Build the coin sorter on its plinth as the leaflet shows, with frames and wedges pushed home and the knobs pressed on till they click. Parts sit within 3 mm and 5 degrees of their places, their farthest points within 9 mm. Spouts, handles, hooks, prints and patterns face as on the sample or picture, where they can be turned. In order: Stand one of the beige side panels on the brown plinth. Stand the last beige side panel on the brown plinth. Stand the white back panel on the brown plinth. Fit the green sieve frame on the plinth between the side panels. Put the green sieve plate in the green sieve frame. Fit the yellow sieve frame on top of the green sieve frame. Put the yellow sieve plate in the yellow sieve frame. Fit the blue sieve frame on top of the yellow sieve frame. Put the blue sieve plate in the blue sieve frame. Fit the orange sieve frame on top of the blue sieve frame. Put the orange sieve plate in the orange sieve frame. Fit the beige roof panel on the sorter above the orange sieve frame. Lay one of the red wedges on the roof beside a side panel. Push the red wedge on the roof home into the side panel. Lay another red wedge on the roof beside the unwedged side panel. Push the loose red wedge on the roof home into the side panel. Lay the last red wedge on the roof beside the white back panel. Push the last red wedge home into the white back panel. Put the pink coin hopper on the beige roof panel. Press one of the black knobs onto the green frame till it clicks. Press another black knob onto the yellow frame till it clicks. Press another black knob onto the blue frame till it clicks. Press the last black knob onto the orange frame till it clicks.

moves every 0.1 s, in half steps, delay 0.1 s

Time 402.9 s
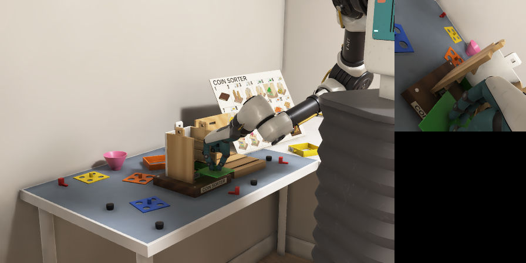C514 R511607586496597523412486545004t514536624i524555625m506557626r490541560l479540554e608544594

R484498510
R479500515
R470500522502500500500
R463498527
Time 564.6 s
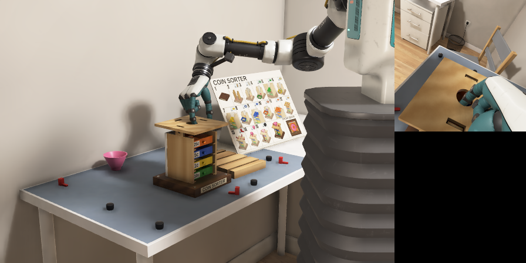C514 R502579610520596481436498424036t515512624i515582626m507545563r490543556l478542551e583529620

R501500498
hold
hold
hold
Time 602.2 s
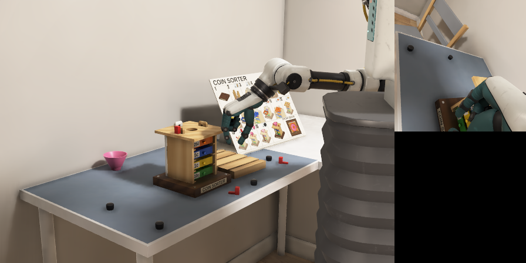C514 R525587576490599501402490486010t515529624i515564625m506543575r490540566l478539559e633546581

R508578500498536490500
R501580504498534490500
R495578505498530492500
R493562504499522494500
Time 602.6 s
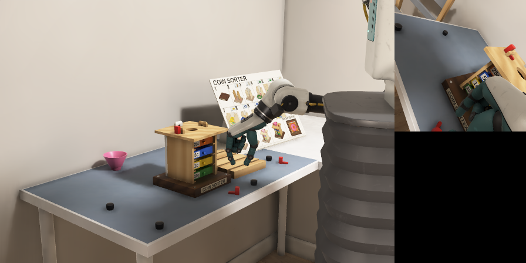C514 R528603576497600501401497511011t515528624i515565625m506543575r490540566l478539559e632560560

R495540503499514496500
R496518501
hold
hold
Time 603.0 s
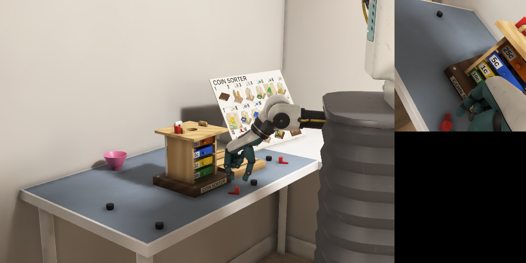C514 R527613577500600500403500523011t515528624i515565625m506543575r490540566l478539559e628564552

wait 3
R498498499
hold
R498498499500502500500
R498498499
hold
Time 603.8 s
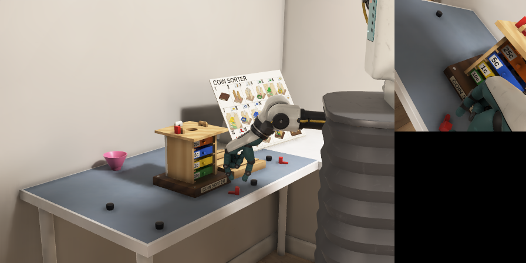C514 R527613577500600500403500523011t515528624i515565625m506543575r490540566l478539559e628564551

hold
R498508499500498500500
R498520500
R500526500500498500500
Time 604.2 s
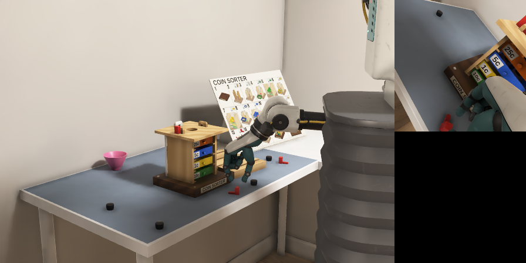C514 R527615577500600500403500522011t515528624i515565625m506543575r490540566l478539559e627565551

R500528498
R500524498502498500500
R498520499
R498510499
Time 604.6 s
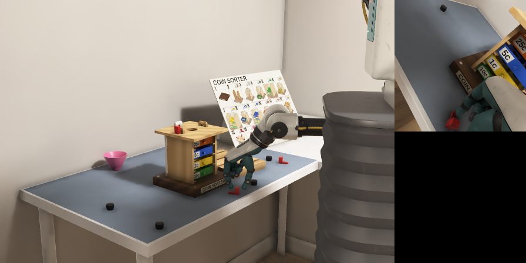C514 R527620577500600500402500521011t515528624i515565625m506543575r490540566l478539559e627565549

hold
R500498498
Rt500504500i501495500
hold
Rt500504500i501495500
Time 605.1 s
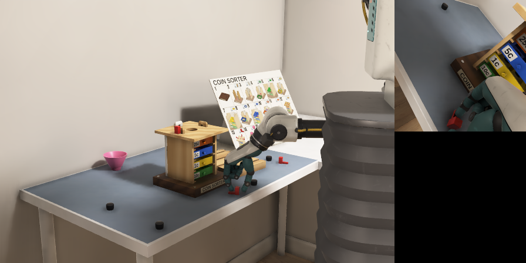C514 R527621577500600500402500521009t515530624i516563626m506543575r490540566l478539559e626565549

Rt500504500i500495500
Ri500495500
Rt499503500i500495500
Rt500501500i500498499
